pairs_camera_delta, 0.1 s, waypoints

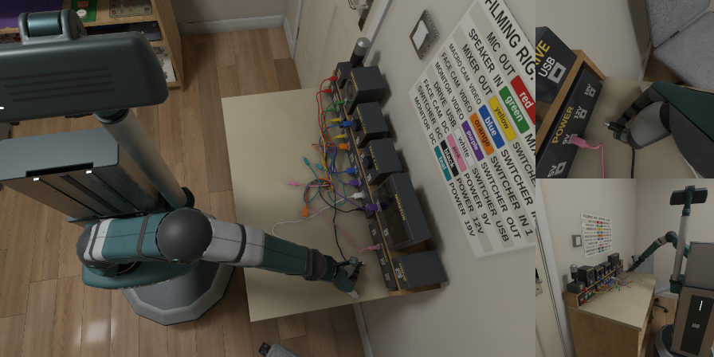R 270 267 942, 61 -28 74, 19 96 21, 0, tips 12 37 123, 17 56 125, 7 45 63. Base. Camera 996, 4 -38 -92

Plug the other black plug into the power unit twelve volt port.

position x=+3 y=+0 z=-2 rotation rx=+2.0 ry=-1.7 rz=+3.3 thumb thumb_x=+5 thumb_y=+24 thumb_z=-10 index index_x=+4 index_y=-26 index_z=-13 middle middle_x=+0 middle_y=+0 middle_z=+0
